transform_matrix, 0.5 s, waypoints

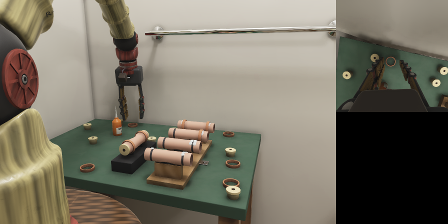R 830 -82 52, 15 -3 -99, -13 -99 1, 49. Camera -233 -183 336, 97 -3 -26, -4 -100 -2
matrix: 0.980 -0.132 0.151 0.830 -0.130 -0.991 -0.026 -0.082 0.153 0.006 -0.988 0.052; gripper: 0.049

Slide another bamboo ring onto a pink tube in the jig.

matrix: 0.980 -0.130 0.153 0.833 -0.127 -0.992 -0.027 -0.076 0.155 0.007 -0.988 0.026
